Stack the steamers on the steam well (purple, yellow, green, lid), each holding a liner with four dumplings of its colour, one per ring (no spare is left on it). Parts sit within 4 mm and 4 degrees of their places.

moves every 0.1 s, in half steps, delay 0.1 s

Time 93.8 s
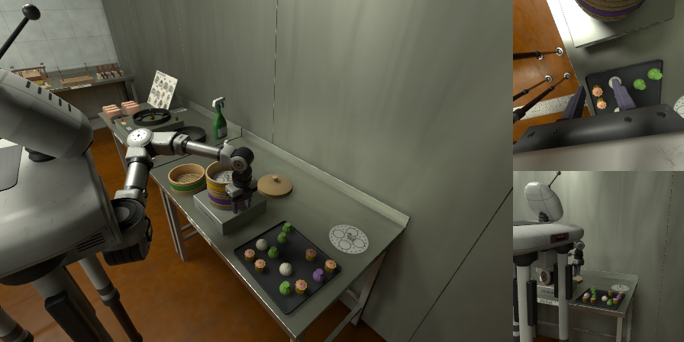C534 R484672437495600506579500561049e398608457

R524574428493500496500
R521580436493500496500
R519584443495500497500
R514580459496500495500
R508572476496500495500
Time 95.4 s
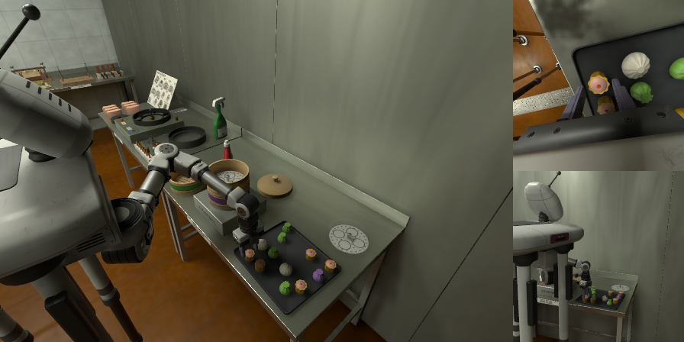C534 R491707418500600500579500562049e414625462

R500524500
R501518498
R498512499
hold
R500500500
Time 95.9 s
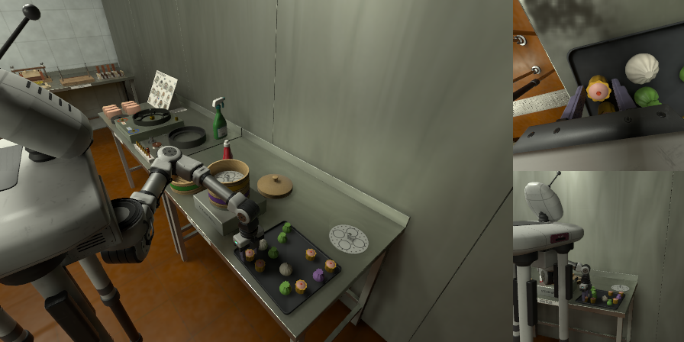C534 R491712418500600500579500562049e415628463

hold
hold
R500500500502500501487
hold
hold
hold
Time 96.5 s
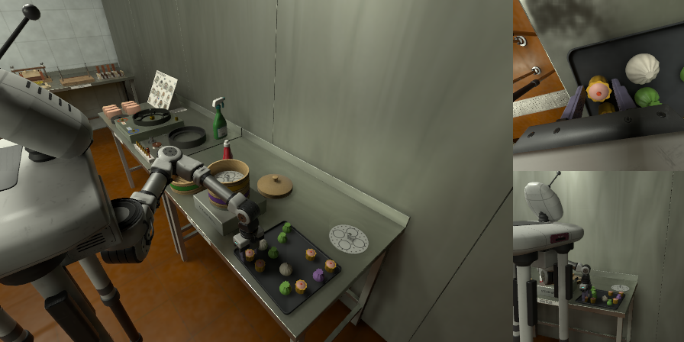C534 R491712418500600500579500562049e416628463

hold
hold
hold
hold
R500488500
R499472502
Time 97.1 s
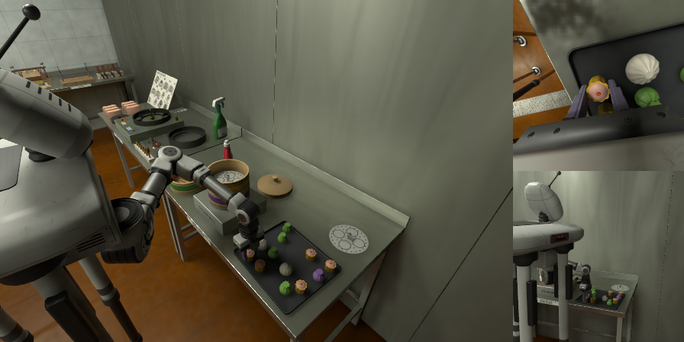C534 R491712418500600500579500562036e416628463

R500446504
R496426510
R490412524
R484408540
R480410551
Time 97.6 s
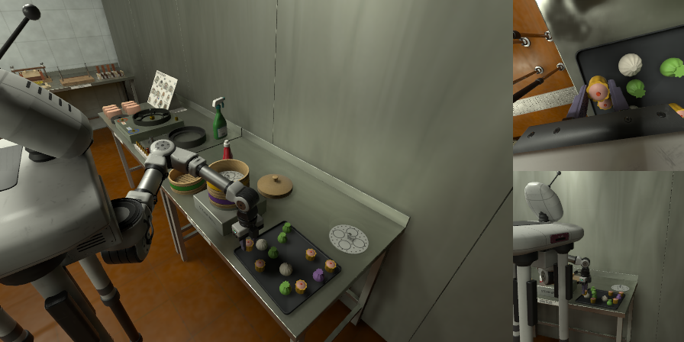C534 R490697420500600500579499561036e411619461

R476414558
R473418566
R471422569
R473424570
R472426572
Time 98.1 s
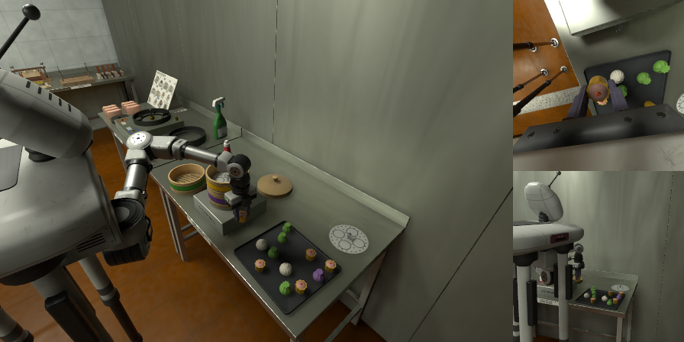C534 R483674436500600500579500561036e395610458

R470430574
R469432575
R467436579
R464444584
R463460590500500500500
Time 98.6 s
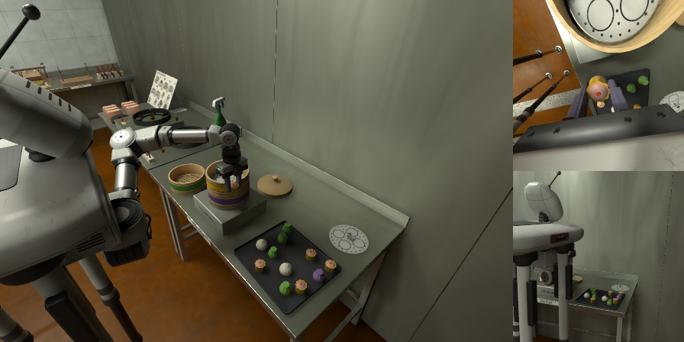C534 R475655456500600500579500561036e385606454

R463480593
R467514583
R472546567
R483566542
R494572517
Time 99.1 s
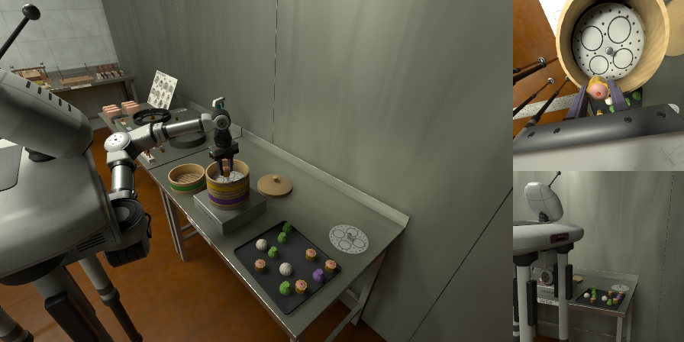C534 R466654478500600500579500561036e380610454

R499560502
R500544500
R500530500
R501522498
R500514500
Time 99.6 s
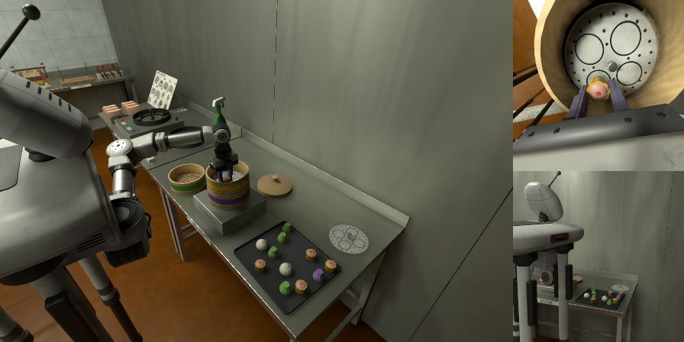C534 R466668481500600500579500561036e378617456

R500508500
R500504500
hold
hold
hold
R500500500500500500513
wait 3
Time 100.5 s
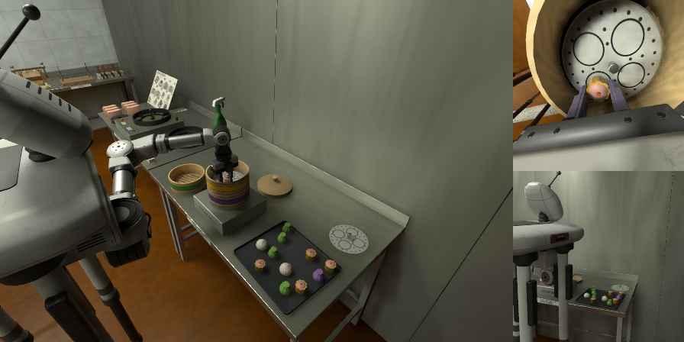C534 R466670480500600500579500561036e378618456

hold
hold
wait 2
R500488500
R500472500
R501446498
